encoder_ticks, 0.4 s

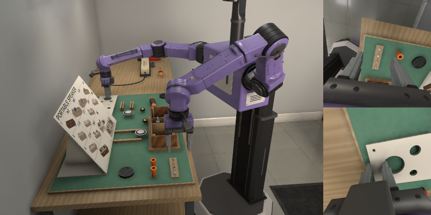R joints 91 57 78 54 -52 -97 -134, 583 -519 29, 1 3 -100, 36 93 3, 23. L joints 153 28 8 96 -12 -73 -79, 517 340 160, 0 0 -100, 94 -34 0, 61. Torso joints 690. Base. Camera 871 1084 732, -33 -83 -45, -92 39 -4
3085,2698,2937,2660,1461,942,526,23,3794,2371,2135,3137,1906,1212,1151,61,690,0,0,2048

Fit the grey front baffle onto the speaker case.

3092,2706,2936,2673,1461,935,533,1,3789,2374,2131,3141,1897,1225,1147,61,689,0,0,2048
